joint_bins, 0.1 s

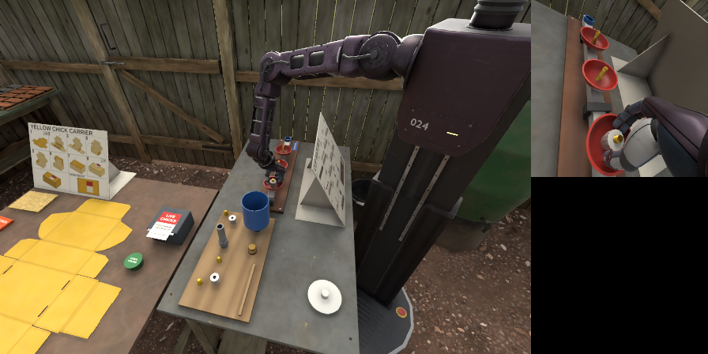R joints 18 81 -83 89 -89 53 18, 134 -448 98, 14 -3 -99, -96 24 -14, 34, tips 12 16 104, 20 63 106, 5 63 106, -8 34 56, -18 32 50. Torso joints 850. Base. Camera 685 55 758, -54 -54 -65, -69 72 -3

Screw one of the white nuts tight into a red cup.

128 128 128 128 128 128 128 79 128 134 128 128 121 128 128 122 128 128 128 128 128 128 128 128 128 128 128
